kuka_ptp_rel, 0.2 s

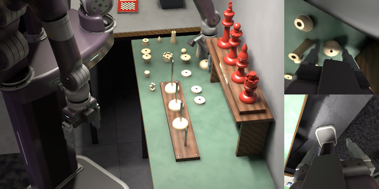R joints -8 14 24 129 0 12 8, 315 -151 202, 0 0 -100, 0 -100 0, 94. L joints 60 62 26 65 0 27 0, 289 583 23, 0 0 -100, 87 -50 0, 76. Torso joints 804. Base. Camera 1049 -726 1163, -49 57 -66, 77 64 -2

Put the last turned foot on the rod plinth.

L: PTP_REL {A1 0.01, A2 1.04, A3 -0.09, A4 -0.74, A5 0.00, A6 -0.22, A7 -0.01}
